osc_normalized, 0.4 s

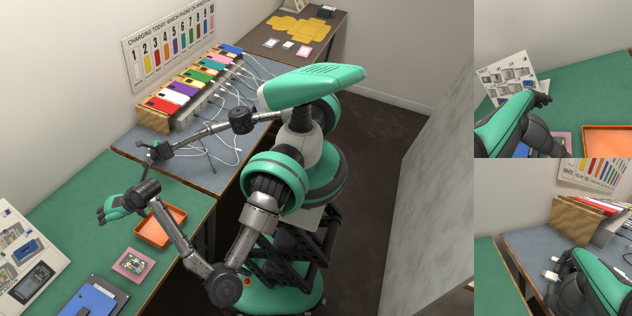R 674 47 -2, 41 15 -90, 51 -86 9, 10, tips 18 30 106, 17 66 108, 7 44 75, -10 40 66, -21 39 59. L 435 428 203, 7 -16 -98, -91 -42 0, 96, tips 15 12 123, 21 -106 124, 4 -106 125, -13 -107 122, -28 -104 102. Base. Camera -66 763 1014, 27 -64 -72, -89 -45 6

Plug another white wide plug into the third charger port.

[-0.029, 0.040, -0.018, 0.103, 0.056, -0.002, 0.74, -0.004, -0.009, 0.000, 0.000, 0.000, 0.000, 0.000, 0.000, 0.000, 0.000, 0.000, 0.000, 0.000, 0.000, 0.000, 0.000, 0.000, 0.000, 0.000, 0.000, 0.000, -1.00, 0.000, 0.000, 0.000, 0.000, 0.000, 0.000, 0.000, 0.000, 0.000, 0.000, 0.000, 0.000, 0.000, 0.000, 0.000, 0.000, 0.000, 0.000]
